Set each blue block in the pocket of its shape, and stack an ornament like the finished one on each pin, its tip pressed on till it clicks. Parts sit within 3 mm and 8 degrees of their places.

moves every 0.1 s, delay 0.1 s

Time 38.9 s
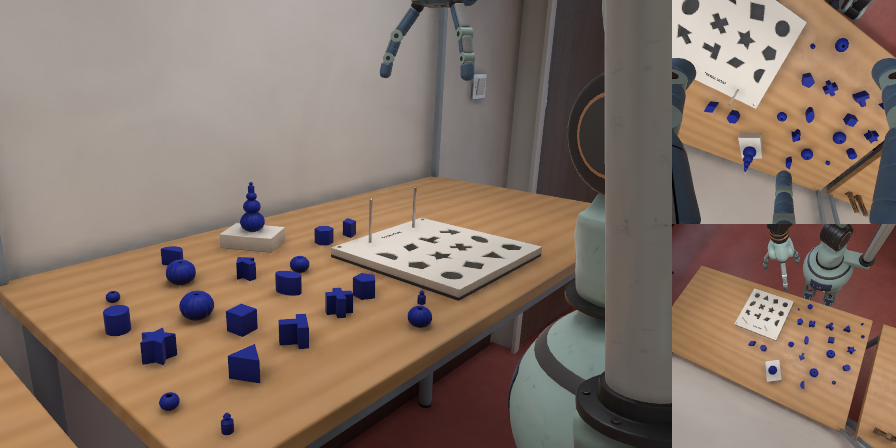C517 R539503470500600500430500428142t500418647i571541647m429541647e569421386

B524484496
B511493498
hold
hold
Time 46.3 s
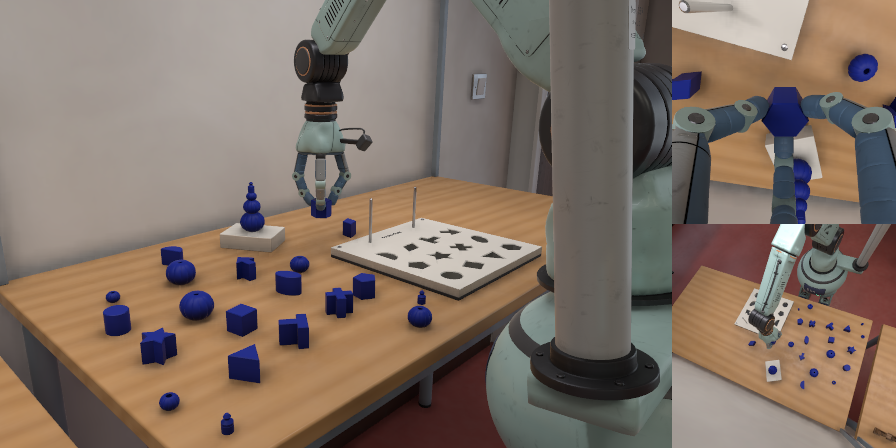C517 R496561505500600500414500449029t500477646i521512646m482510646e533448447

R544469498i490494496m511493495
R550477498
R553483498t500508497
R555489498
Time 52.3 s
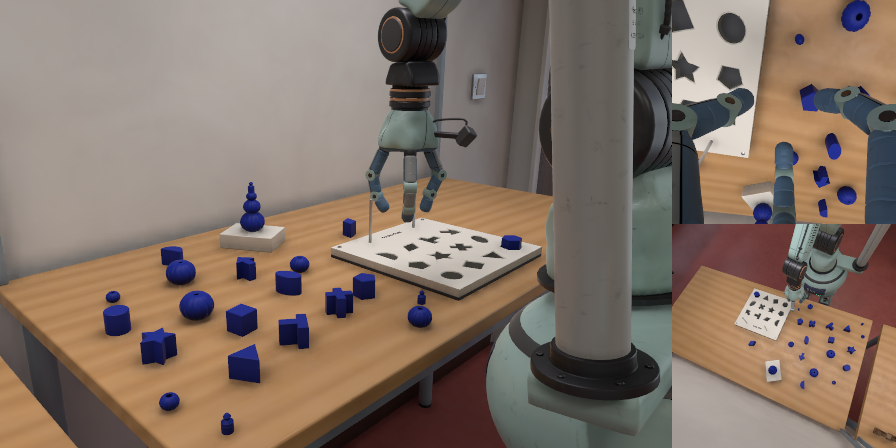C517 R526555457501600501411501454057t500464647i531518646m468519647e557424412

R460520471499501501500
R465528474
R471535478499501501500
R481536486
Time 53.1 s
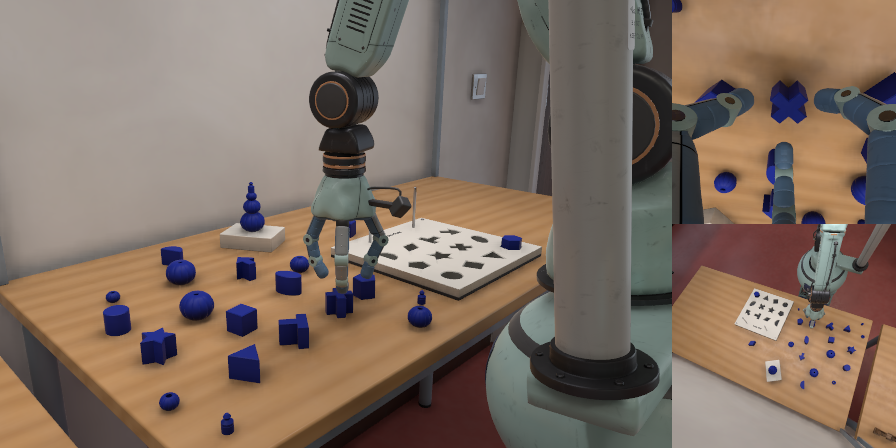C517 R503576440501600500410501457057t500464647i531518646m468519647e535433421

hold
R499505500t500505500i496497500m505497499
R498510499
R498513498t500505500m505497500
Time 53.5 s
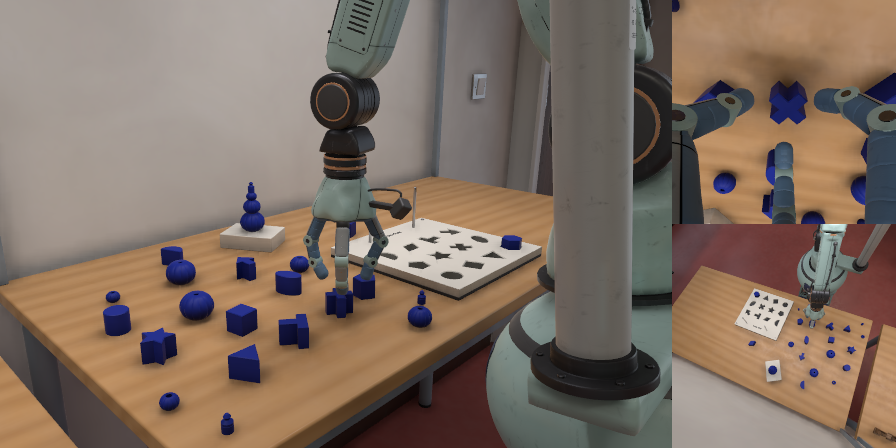C517 R503576440500600500410500457055t500465647i530518646m469518647e535434422

R498514498t500505500i496498500m504498500
R499512499t500505500i496498500m504498500
R500508500t500505500i496498500m504498500
R500504500t500505500i496498500m504498500
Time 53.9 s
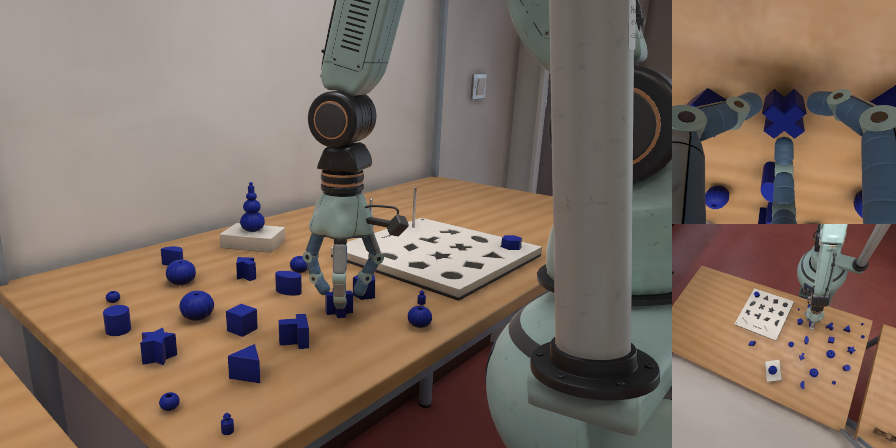C517 R503582439500600500410500457042t500472646i525515646m474515646e530437424

Rt500505500i496498500m504498500
R500500500t500505500i496498500m504497500
Rt500505500i496498500m504497500
R500498500t500501499i499499499m502499499
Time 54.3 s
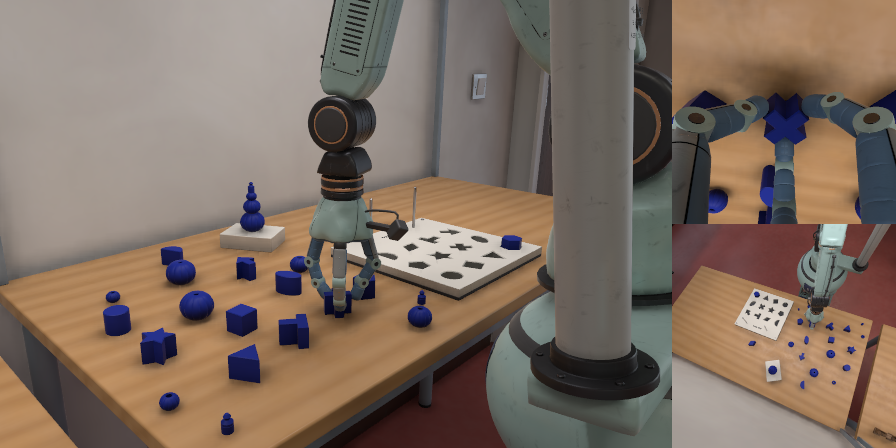C517 R503583439500600500410500457033t500477647i522513647m478513647e529438425

R501490501t500504498i495496497m506496497
R504481504t500507496i491494495m510494495
R513473512t500508497i490495496
R523470522500501500500
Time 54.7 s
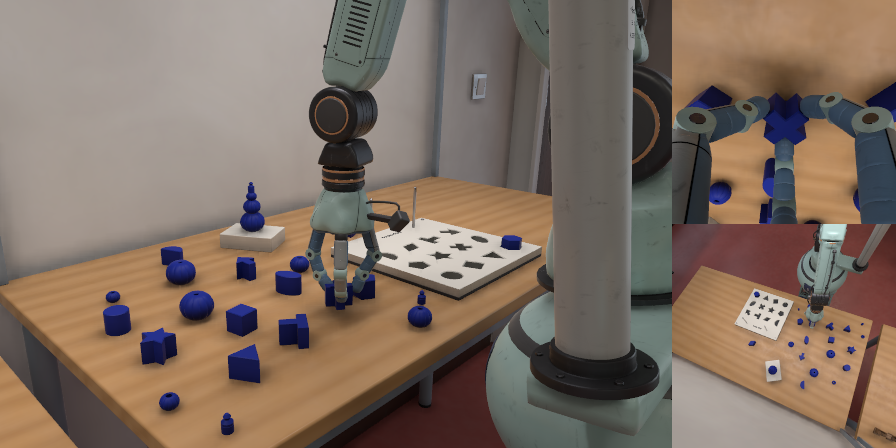C517 R503579440500600500410500456030t500478646i521512646m479512646e533435423

R531476531500503500500t500508497i491495497m510494496
R535483537500504499500
R537489540500504499500i491494496
R539493541500504499500
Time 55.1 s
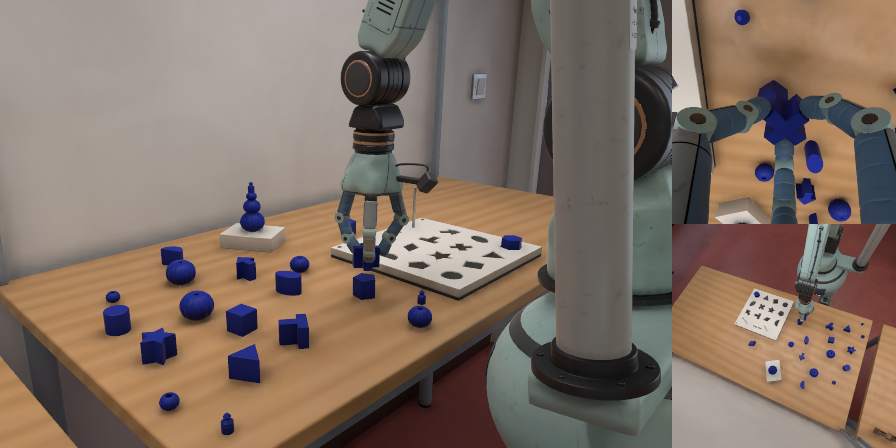C517 R516568452499600500408499460030t500479646i520512646m479512646e546429421

R539497541500504499500
R540499541501503499500
R539501541501503499500
R539502540501504499500
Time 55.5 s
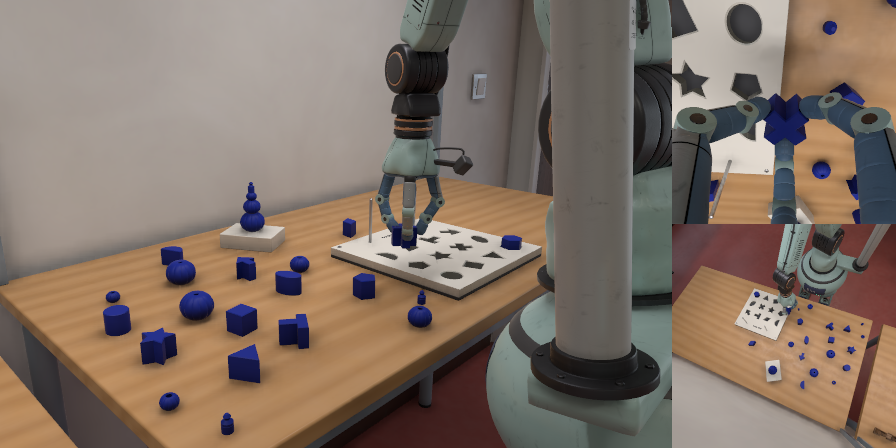C517 R533566470499600499406499465029t500479646i520512646m480512646e552430427

R540503541501504499500
R539505541501504499500
R538509540500504499500
R536513537500503499500
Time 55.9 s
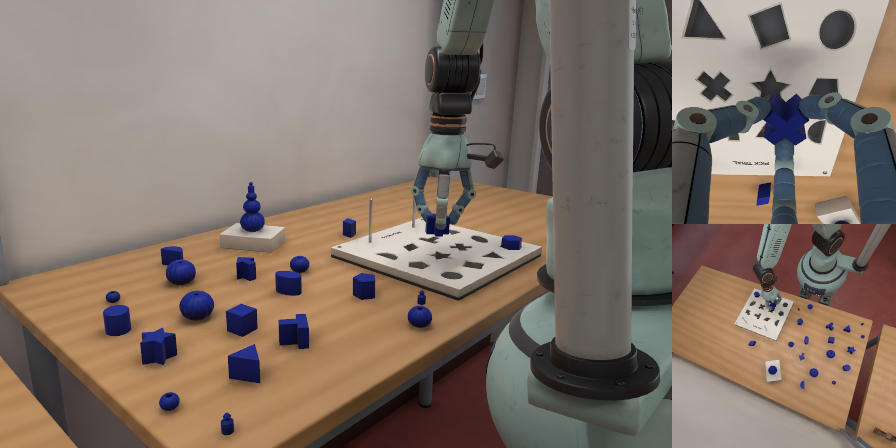C517 R550567487499600500405499470029t500479646i520512646m480512646e557433437

R528518529501502499500
R517520518
R508514509
R503505503
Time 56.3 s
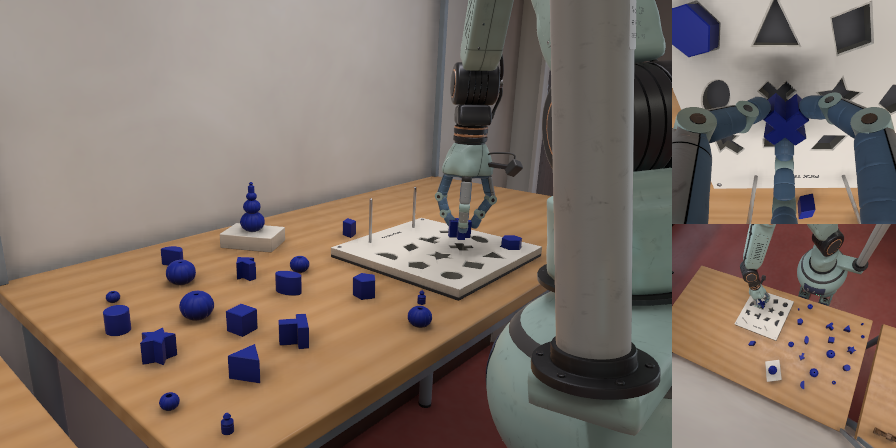C517 R562574499500600499404499473029t500479646i520512646m480512646e561440449

hold
hold
R500502500500499500500
R500505500500497500500
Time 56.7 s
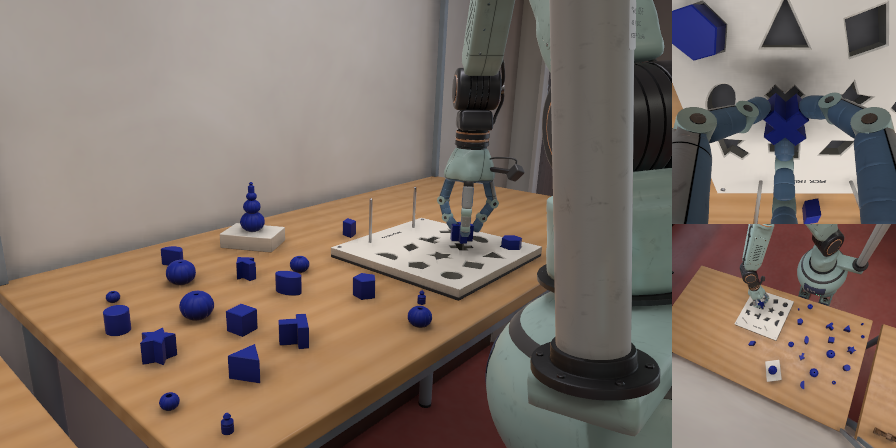C517 R562575500500600500404500473029t500479646i520512646m480512646e561441450

R500506500
R500506500
R500506500i490496496m510493495
R500507501
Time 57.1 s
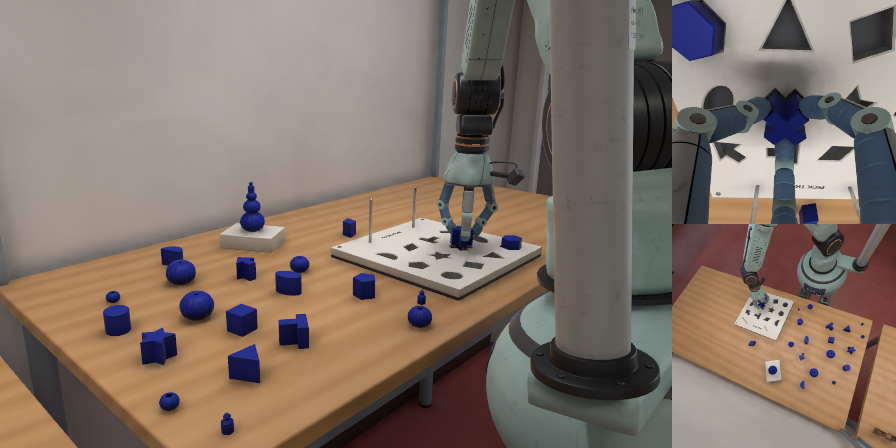C517 R562577500500600500404500471029t500479646i520512646m480512646e561442452

R500508500
R500508500
R500506500
R500504500
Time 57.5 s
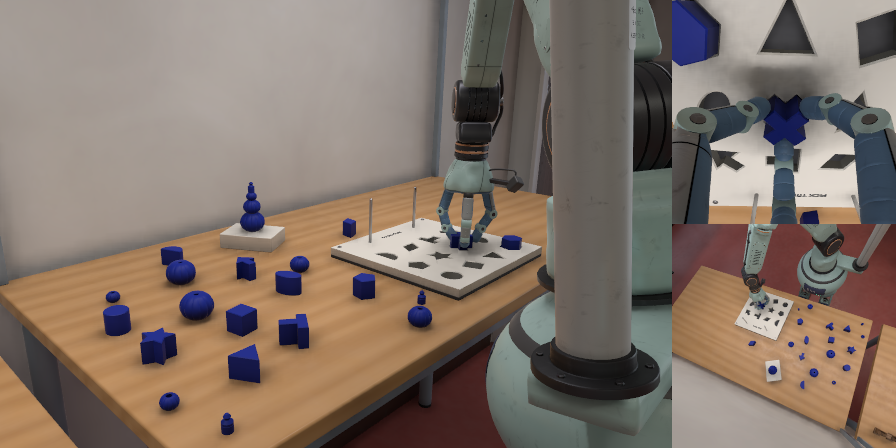C517 R562581500500600500404500471029t500479646i520512646m479512646e560444454

R500502500
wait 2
Rt500504498i495497498m505497498
R500500500t500499500i499500500m501500500
Rt500498500i502501500m498501500
Rt500496500i504502500m497502500
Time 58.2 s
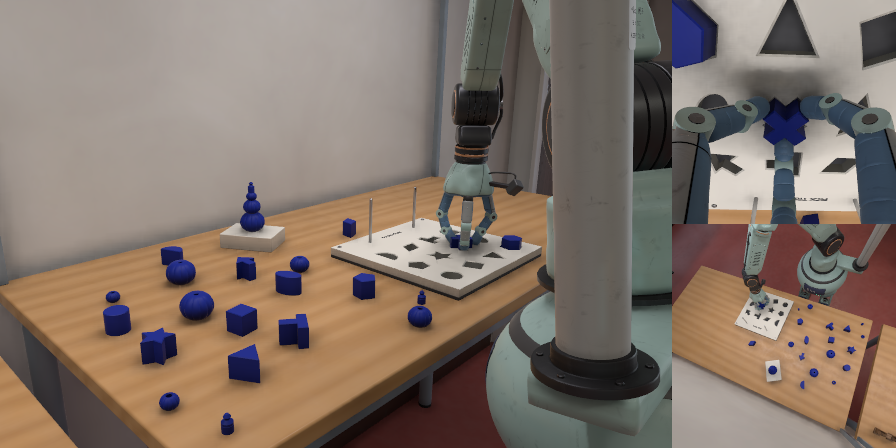C517 R562582500500600500404500471031t500477646i520512646m478512646e560444455

Rt500489500i509505500m492505500
R500498500m491505500
R500488500i505503500m495503500
R498478501
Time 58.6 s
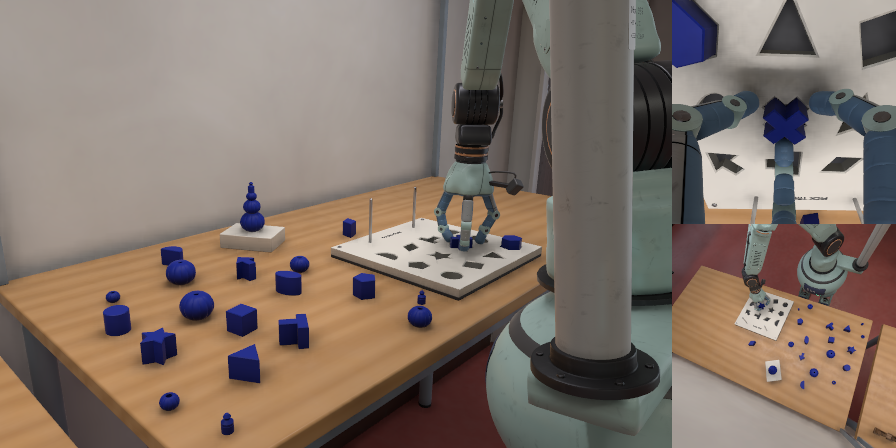C517 R562581500500600500404500471050t500467646i528517646m471517646e560444454

R488473508
R476473516500501500500
R466480523500503500500
R460488527500504500500
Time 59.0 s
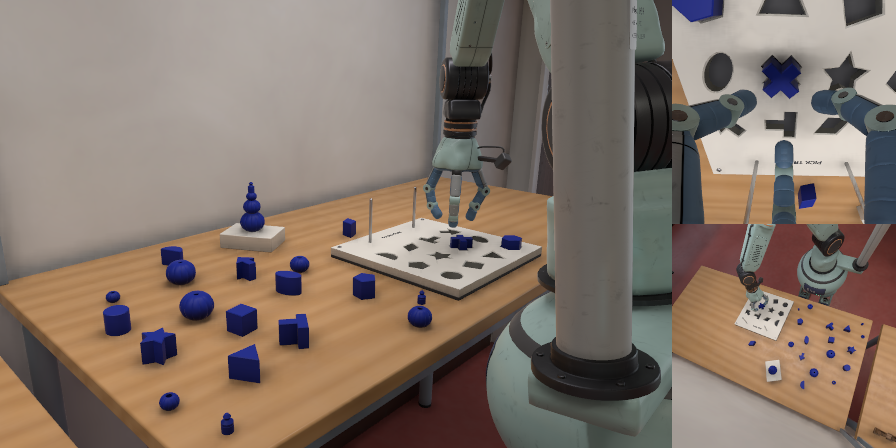C517 R555569505500600501404500472052t500466646i529517646m470517646e559440449

R458494528499504500500
R458497528500504501500
R458499528500504501500
R458500528500504501500
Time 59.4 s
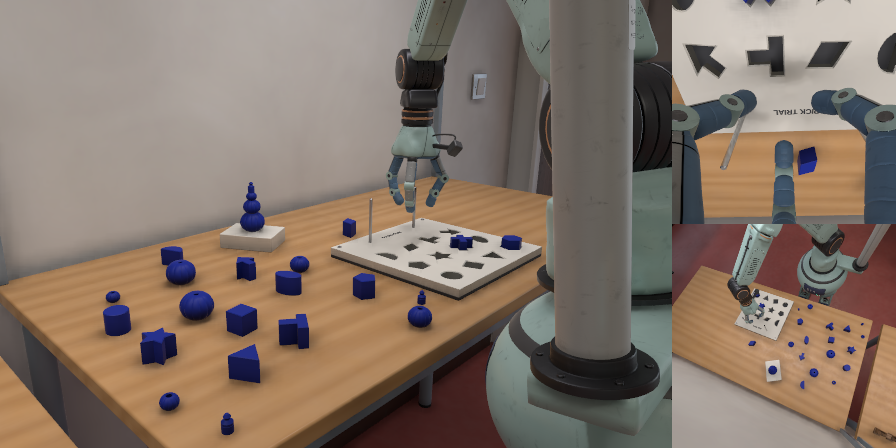C517 R537567517500600500402500478052t500466646i529517646m470517646e552445453

R457502528500503500500
R458505528501503500500
R460509527501504501500
R462513526501504501500
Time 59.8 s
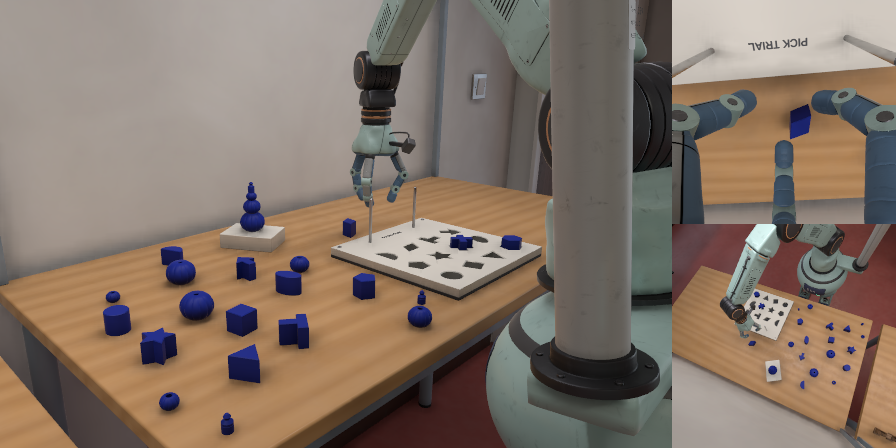C517 R519568529501600500401501483052t500466646i529517646m470517646e544455460

R472517519
R483519512
R493513505
R498505501
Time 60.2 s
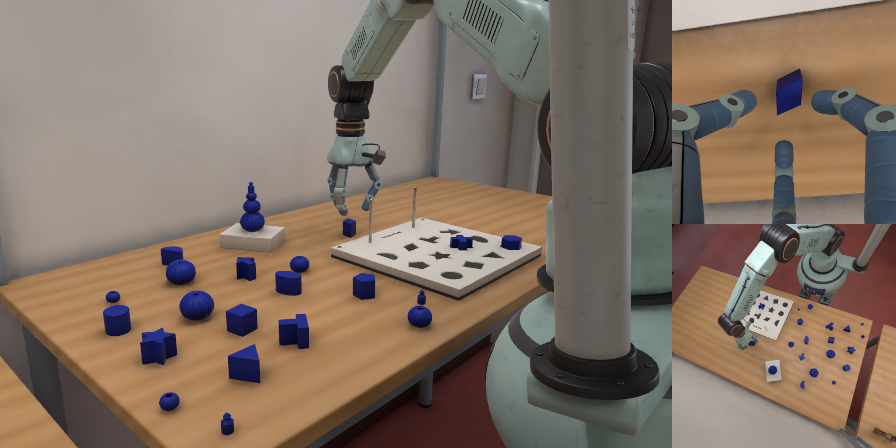C517 R508576536501600500401501486052t500466646i529517646m470517646e537467467

hold
hold
R501504498500501500500t500504500i497498500m504498500
R501509495
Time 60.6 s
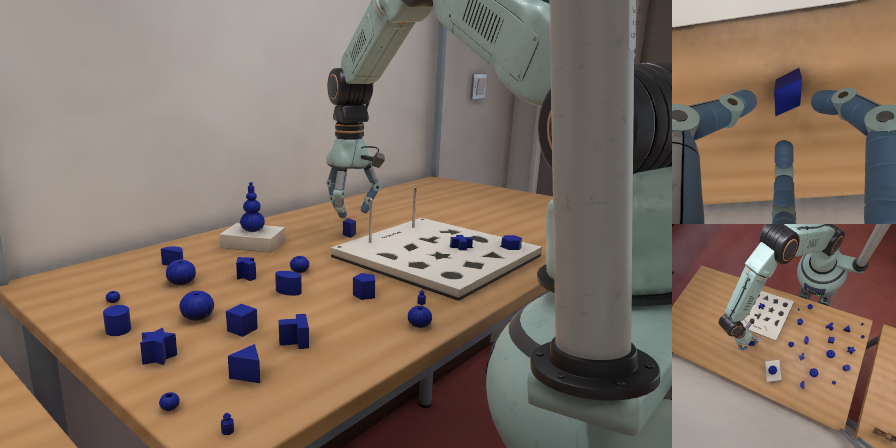C517 R508576536500600500401500486052t500466646i529517646m470517646e537468467

R501512495t500504500m504498500
R501514497t500504500i497498500m504498500
R500512499t500504500m504498500
R500508499t500504500i497498500m504498500
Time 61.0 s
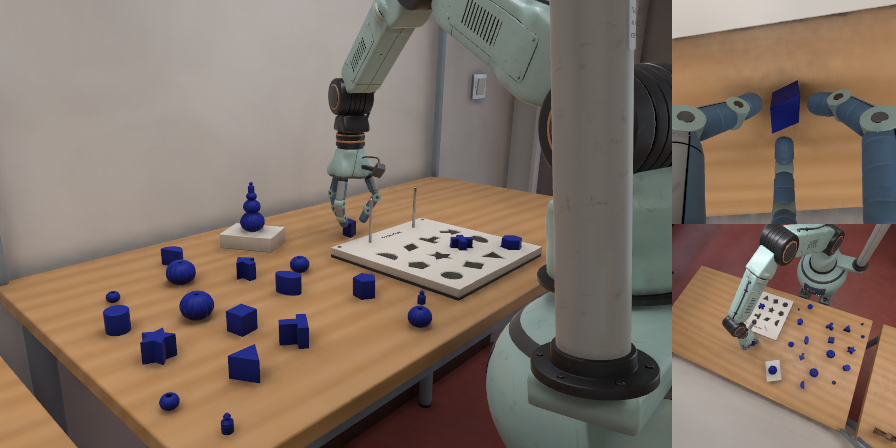C517 R509582535500600500401500487041t500472646i525515646m475515646e536469468

R500504500t500504500i497498500m504498500
Rt500504500m503498500
Rt500504500i497498500m503498500
Rt500504500i497498500m503498500
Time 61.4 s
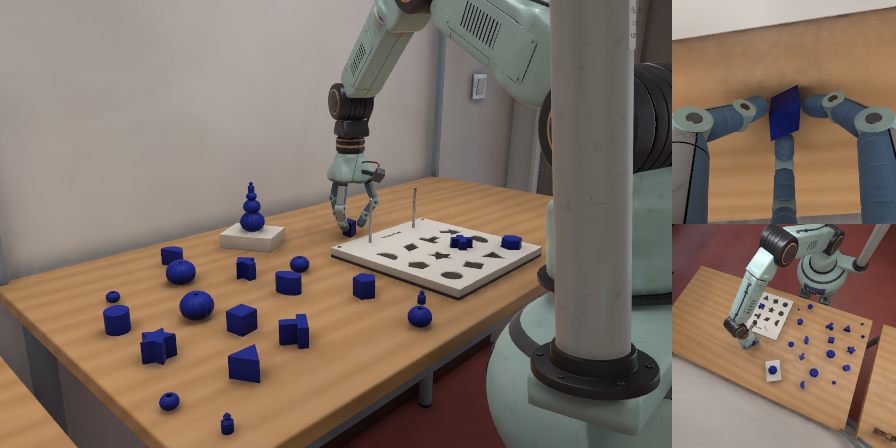C517 R509583535500600500401500487033t500476646i522513646m479513646e536471468

Rt500504500m504498500
Rt500504500i497498500m504498500
Rt500501500i499499500m501499500
R500498500t500503498i495497498m505496497
R500490500t500506497i492495496m508495496
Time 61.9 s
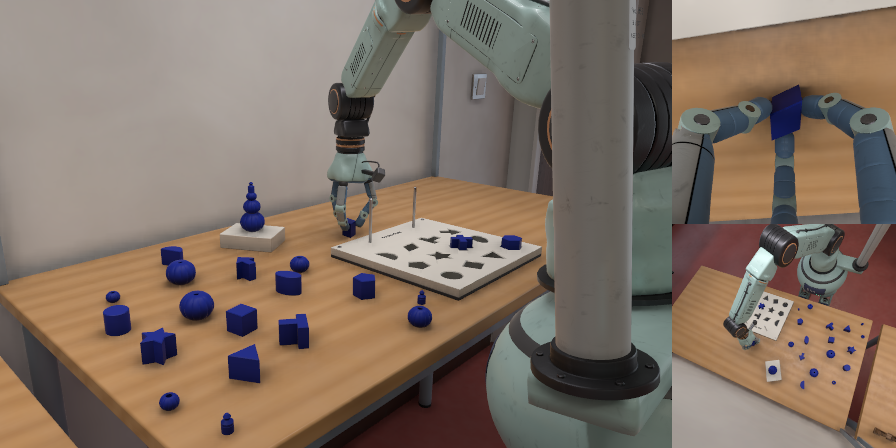C517 R509583535500600500401500487028t500480647i520512647m482511647e536471468

R501479499500501500500
R504465496500504500500t500507498
R508457491500506500500
R516456481499508500500
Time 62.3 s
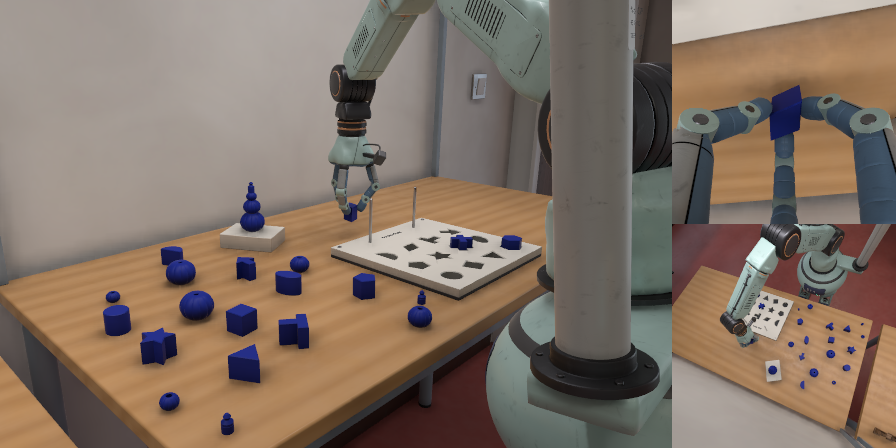C517 R510572534500600501400500490025t500480646i519511646m483510646e538465465

R524463472499510500500m507495497
R530475464500511500500
R534489459499510500500
R536500458499510500500
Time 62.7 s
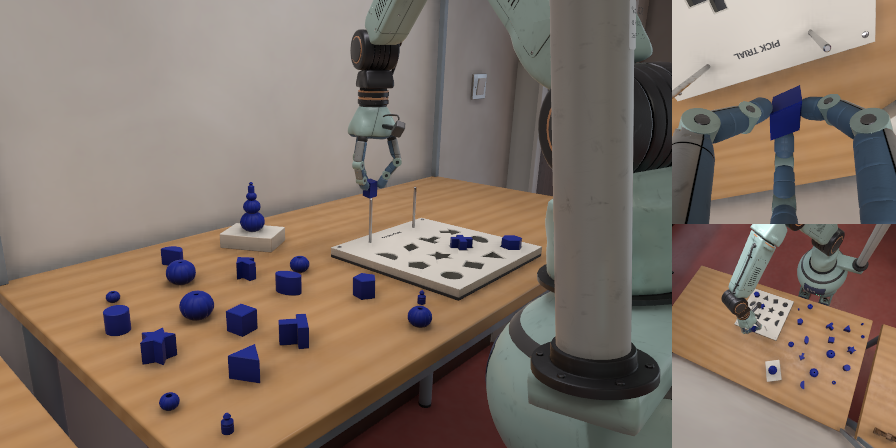C517 R520558521499600501400499505025t500480647i519512646m483510646e544448454

R535510459499510499500
R530523465499510499500
R524533472499509499500
R515534484499507499500
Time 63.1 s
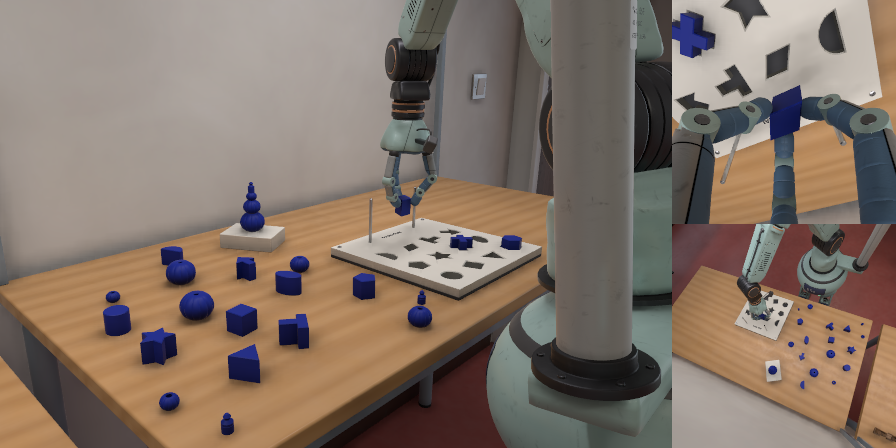C517 R535565504500600501402499520025t500480647i519512646m483510646e550439445

R506529493t500507497i494494498
R502518497500501500500
R500506499
hold
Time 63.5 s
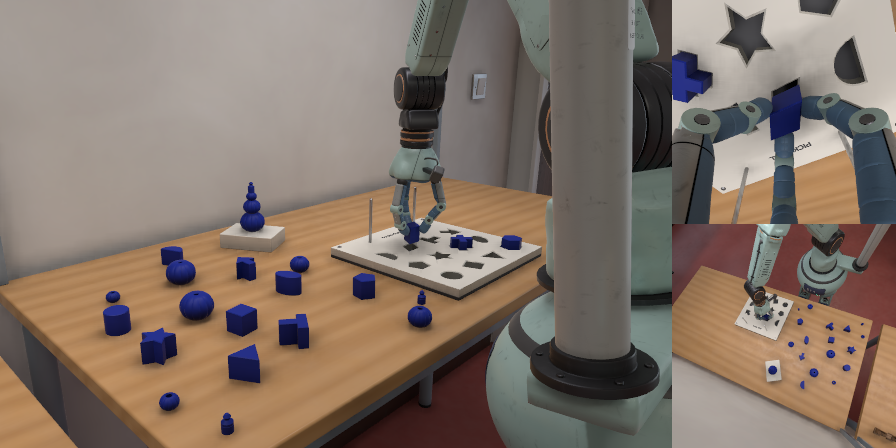C517 R537575501500600500403500525025t500480647i519511646m483510646e550443449

hold
R500502501500499500500
R499504501
R499505501
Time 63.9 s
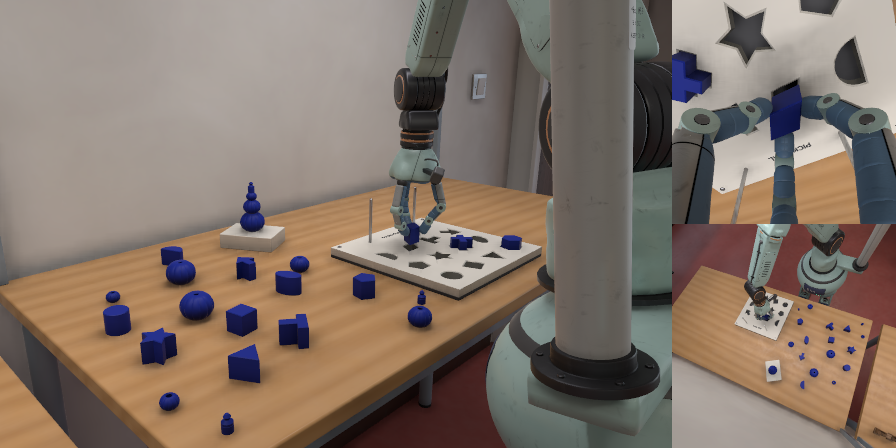C517 R537576501500600500403500524025t500480647i519511646m483510646e550443450

R500506500
R500507500
R500507500
R500507500
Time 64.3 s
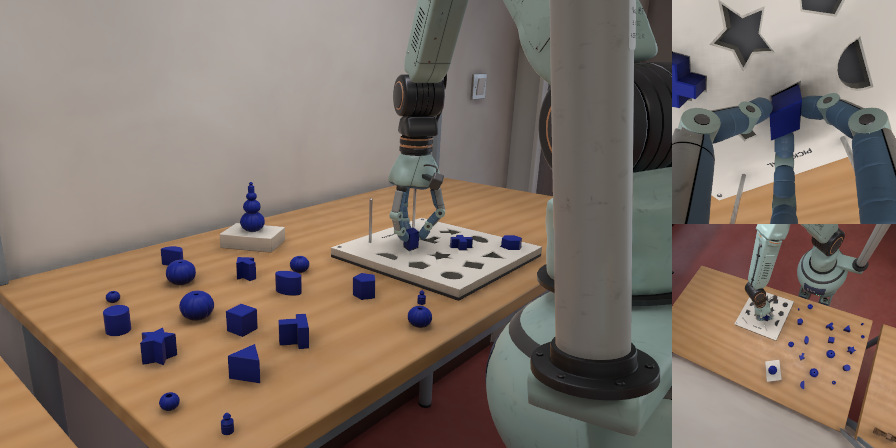C517 R537578501500600500403500524025t500480647i519511646m483510646e549444451

R500507500500499500500
R500506500
R500505500
R500503500
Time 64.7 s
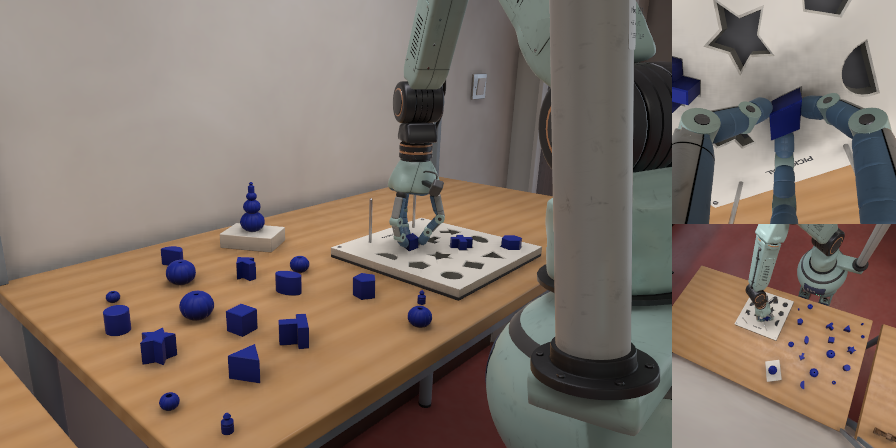C517 R537581501500600500403500523025t500480647i519511646m483510646e549446453

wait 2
R500500500t500503499i497497499m503498499
R500499500t500501500i499500500m501500500
Rt500498500i502501500m498501500
Rt500496500i504502500m496502500
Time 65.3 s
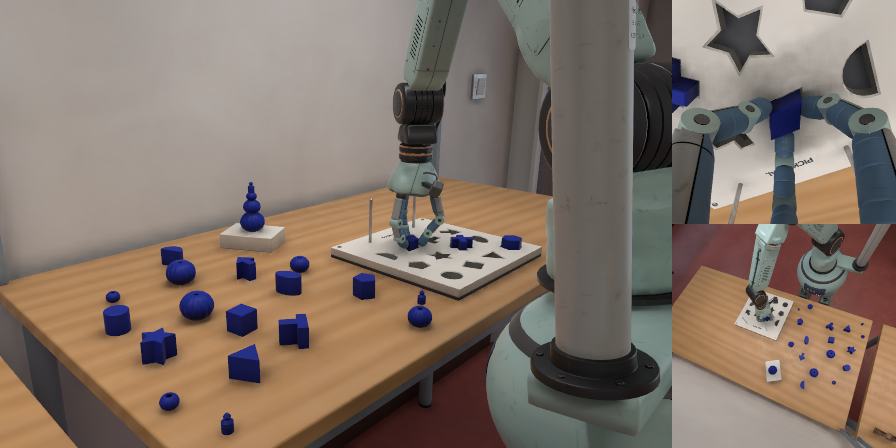C517 R537581501500600500403500523026t500480647i520511647m483511646e548446453

Rt500489500i509505500m490505500
R500498500t500484500i512507500m487507500
R500488500t500488500i509505500
R498477498
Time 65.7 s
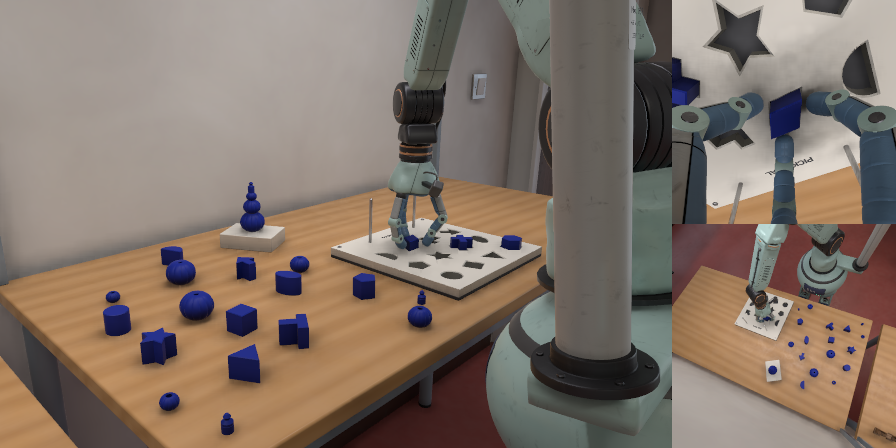C517 R537581501500600500403500523046t500469647i527516647m474515647e548446453

R490470488
R480470478499501500500
R472475470
R468483465500502500500
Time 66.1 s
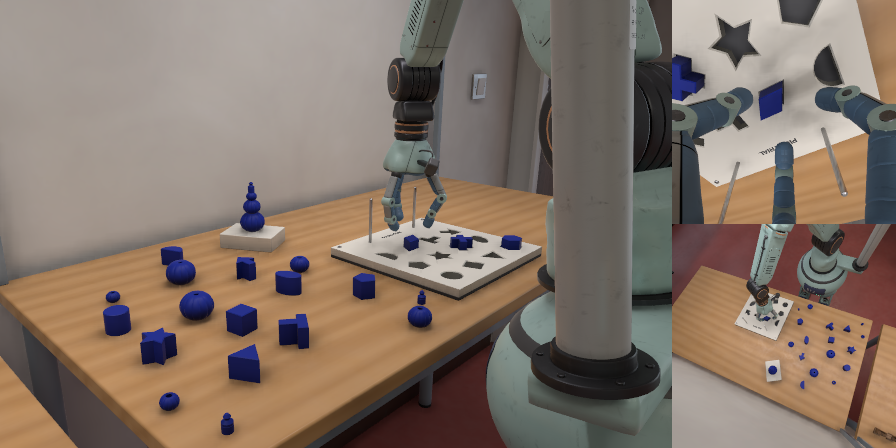C517 R534571498500600500403500523058t500463647i532519647m469518646e549439444

R465489462500502500500
R464493461499502500500
R464495461
R465497462499501500500
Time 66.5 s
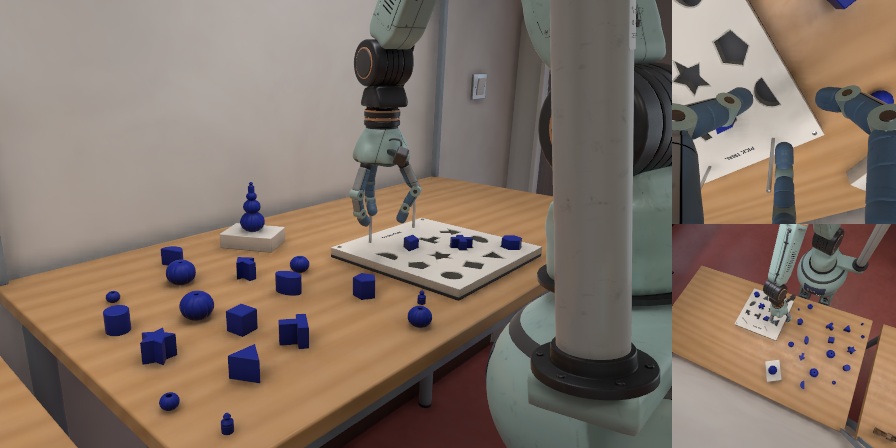C517 R518564480500600500403500526058t500463647i532519647m468519646e546433432

R464498462500502501500
R464500462500502501500
R464501461499502501500
R463502461
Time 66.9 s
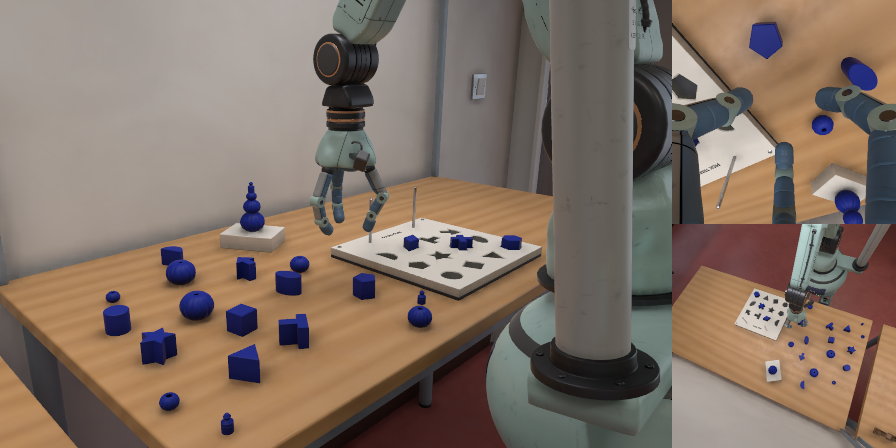C517 R503563464500600501404500529058t500463647i532519647m468519646e542432425

R463503461499501500500
R464504461499502500500
R464506462499502501500
R464509462500502501500
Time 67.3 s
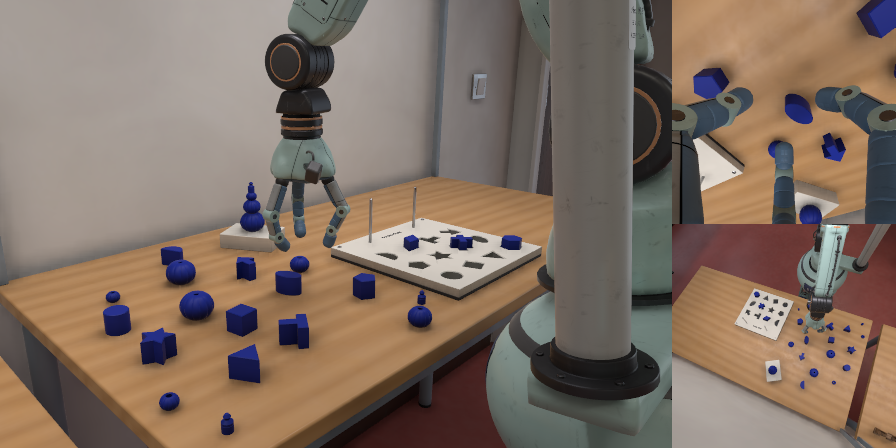C517 R487564447501600500405501531058t500463647i532519647m468519646e535433420

R466514464
R468518467499501501500
R476523476
R486523486
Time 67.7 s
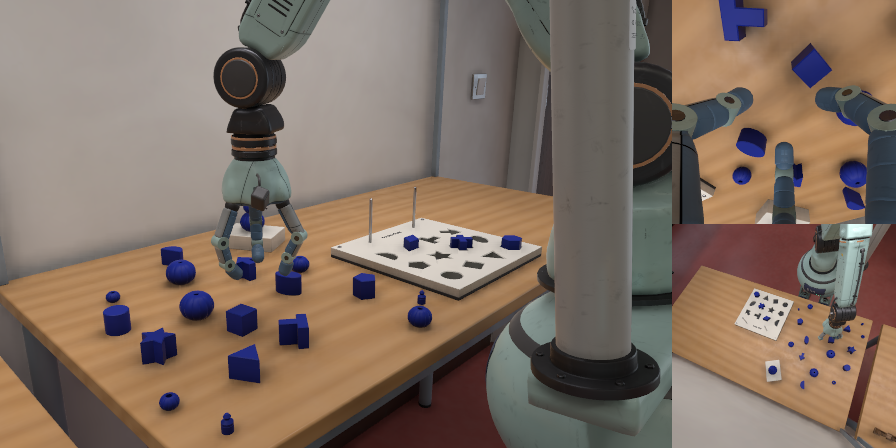C517 R472569431501600501406500533058t500463647i532519647m468519646e524438416

R494515494
hold
hold
R500500500
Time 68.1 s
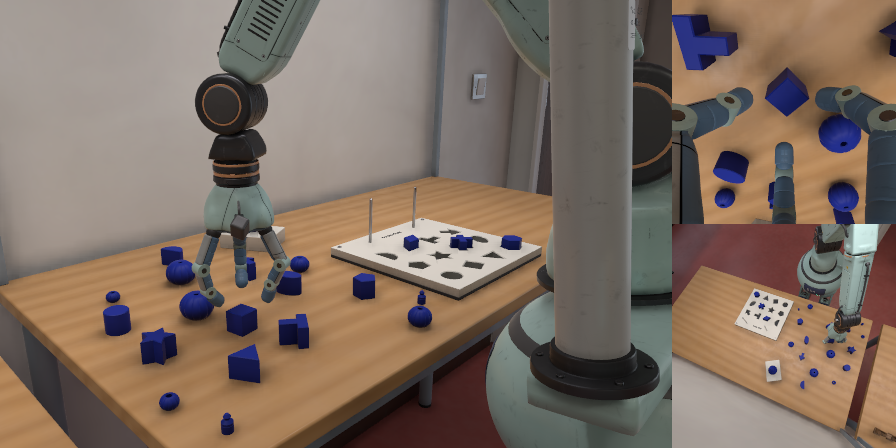C517 R468576427500600500406500533058t500463647i532519647m468519646e518442416

R499501500t500506500i495497500m504497500
R499505499
R499509497t500506500
R499512497t500506500i495497500m504498500
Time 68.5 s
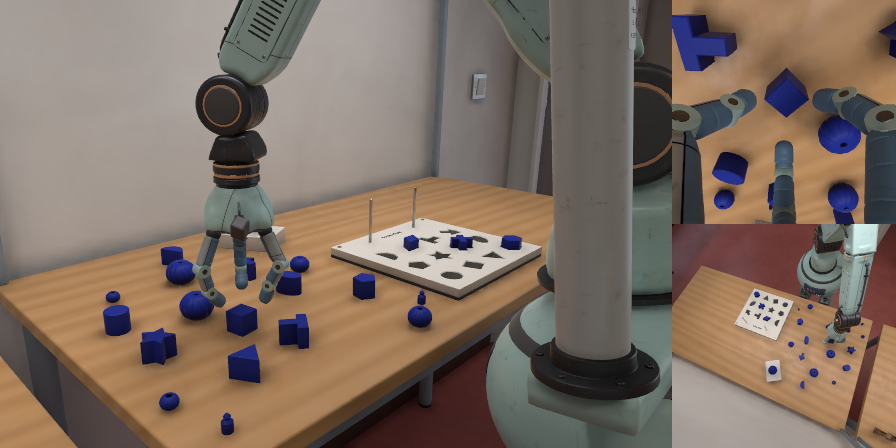C517 R468577427500600500406500533051t500467647i529517647m471517646e518442416

R499514499t500506500i495497500m504498500
R499512500t500506500i495497500m504498500
R500508500t500506500i495497500m504498500
R500504500t500506500i495497500m504498500
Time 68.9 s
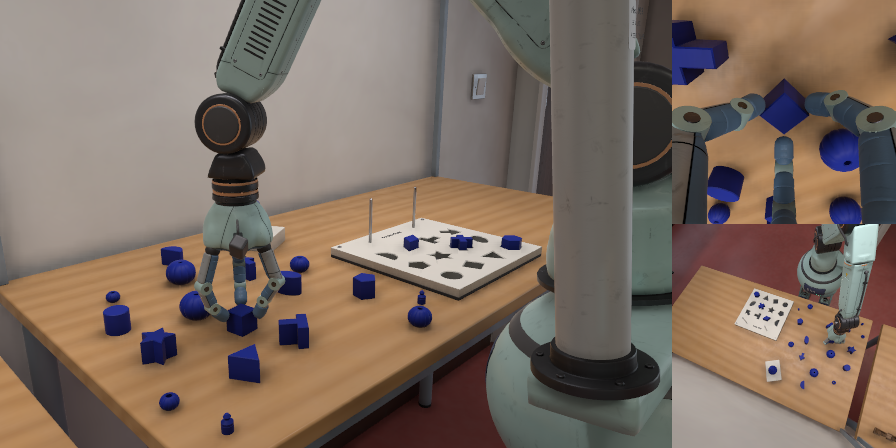C517 R468582426500600500406500533038t500474647i524514647m475514646e514446416

Rt500506500i495497500m504498500
R500500500t500502499i498499499m502499499
Rt500505498i494496497m506496498
R500499500t500508496i489494495m510494496
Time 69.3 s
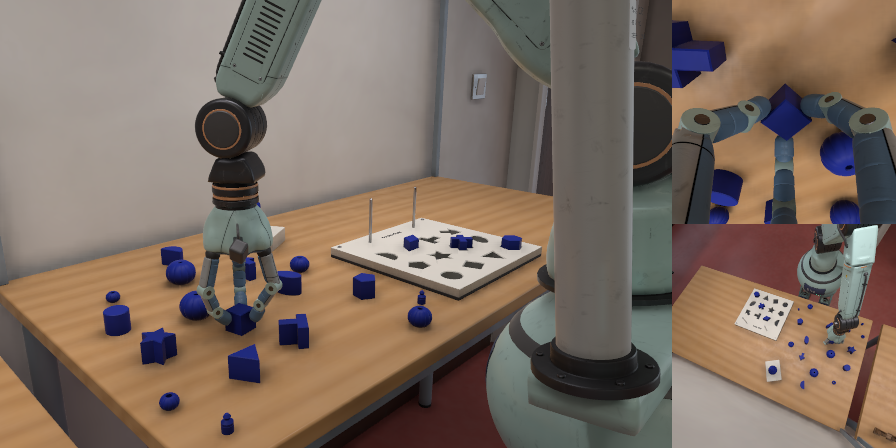C517 R468583426500600500406500533032t500479648i521512647m477513647e513446417

R502491501t500509496i488493494m511493495
R506483503
R518479509
R529478517500499500500i488495495m510497496
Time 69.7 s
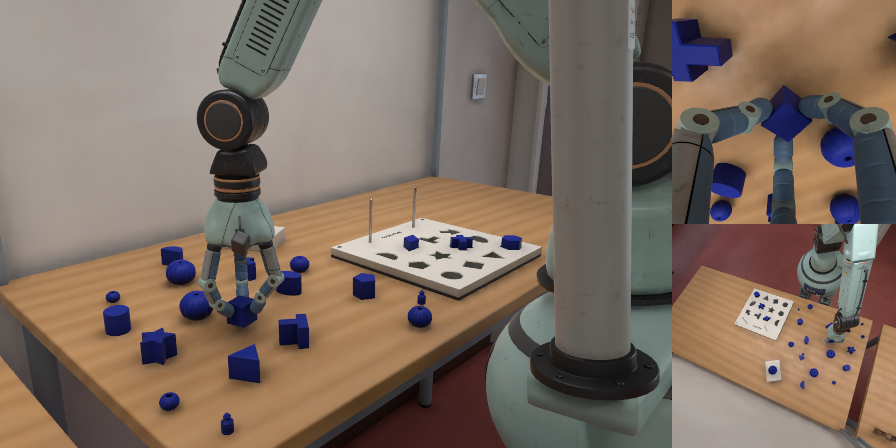C517 R469579427500600500406500533027t500481646i520511646m479510646e516444416

R538482522500498500500t500505498m510499497
R544487524500498500500
R546492525500497499500
R547494526500497499500i488494495m510499497
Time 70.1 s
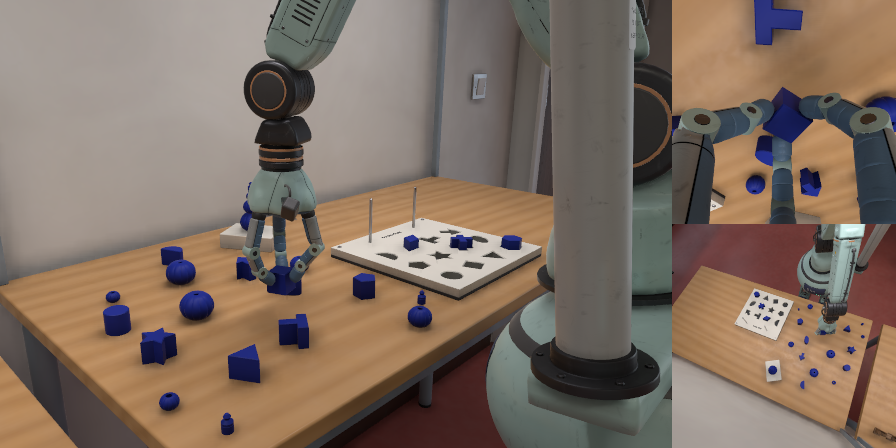C517 R484572435499600500405499531027t500482645i520511646m479510645e529435418

R547496526501497499500
R546498526501497499500
R546499526500497499500
R546500526500498499500m510499497
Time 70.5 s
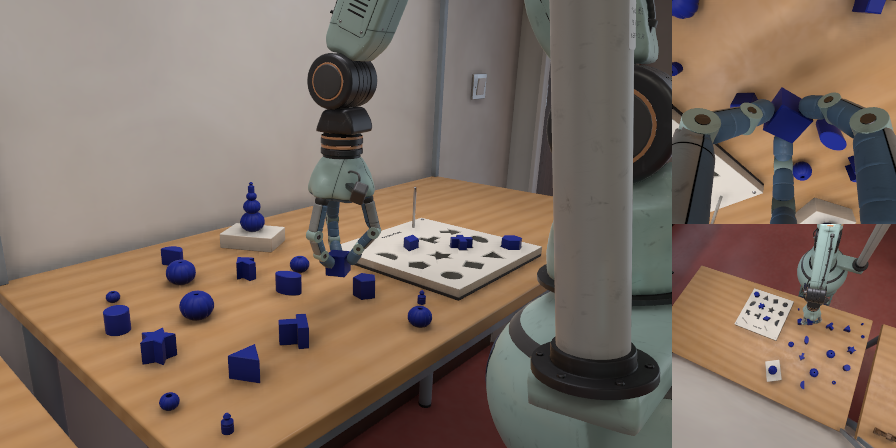C517 R505570447499600500404499526026t500482645i520511646m480511645e540431421

R546500526501498499500
R547500526501497499500
R547501526500497499500m510499496
R547502526500497499500
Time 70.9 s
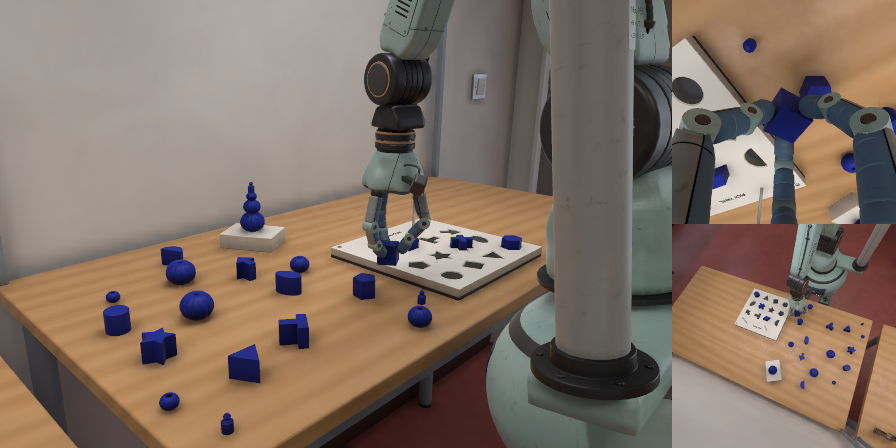C517 R525569458499600500403499523026t500483645i520511646m480512646e548429424

R546503526501497499500
R546504526501497499500i487495495
R546505526
R543507525500498499500i487496495
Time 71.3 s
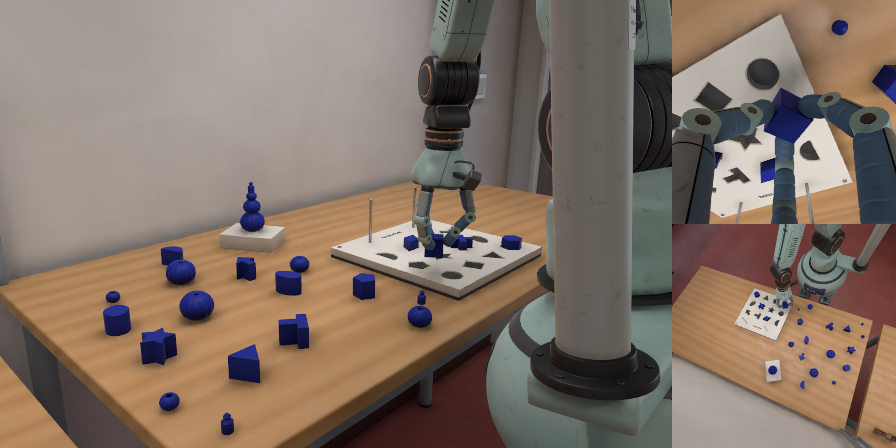C517 R545570469499600500402499518026t500483645i520511646m481512645e555430430

R534510520t500503499
R524511514
R512508507
R504504502501500499500m511498496
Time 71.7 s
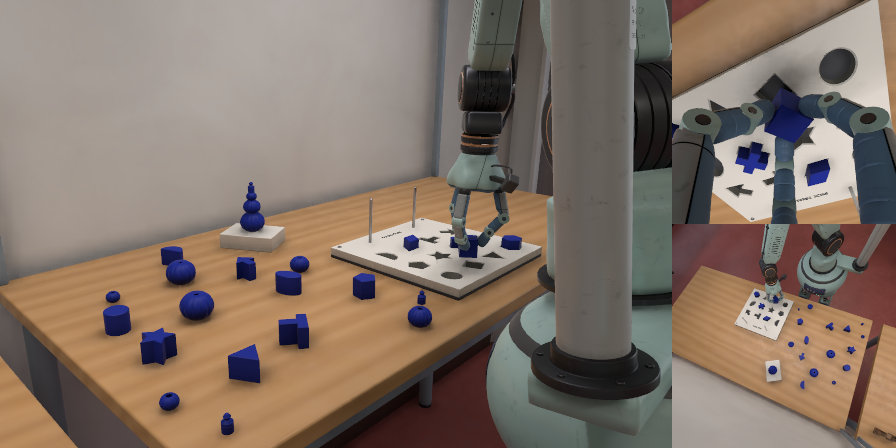C517 R560574477499600499401499517027t500483645i521511646m480512645e560433438

hold
Ri487497494
hold
R501500500500502500500
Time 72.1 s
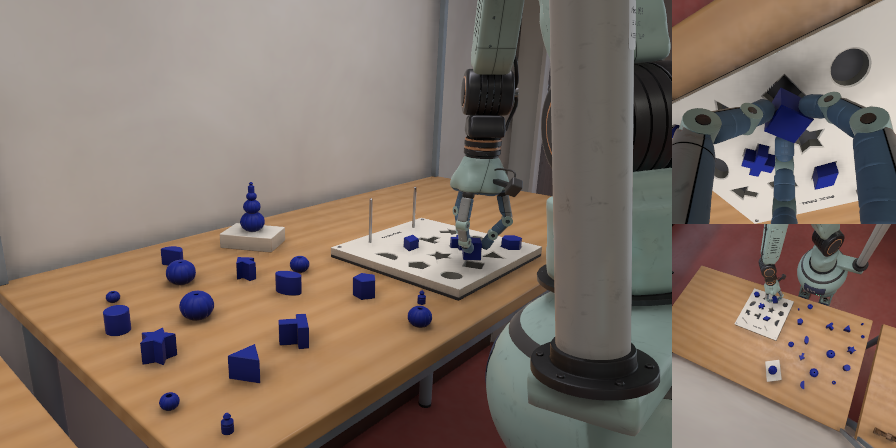C517 R561575478500600500401500517027t500483645i521511646m480512645e560434439

R501501500500505500500t500502499i486497495
R501502499500507500500
R500502499500507500500
R500502499500506500500
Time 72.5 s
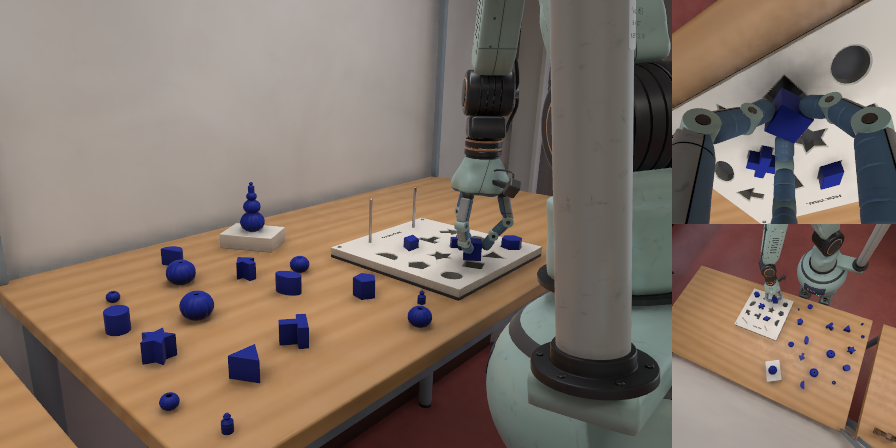C517 R561575478500600500403500523027t500483645i521511646m480512645e560434440

R501502499500506501500
R501502499500506501500
R501502499500506500500
R501502499500506500500i486497495
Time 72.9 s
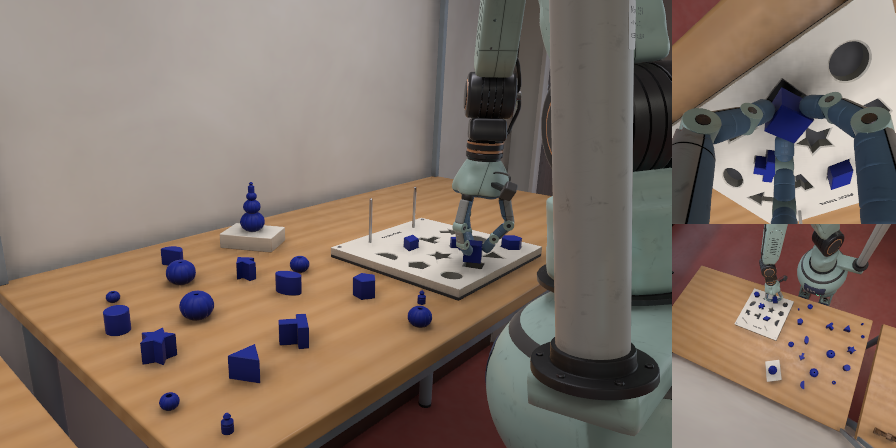C517 R562576477499600500405499532027t500483645i521511646m480512645e560434440

R501501499500506500500
R501501499500506500500t500501499
R500502500500504500500
R500505500
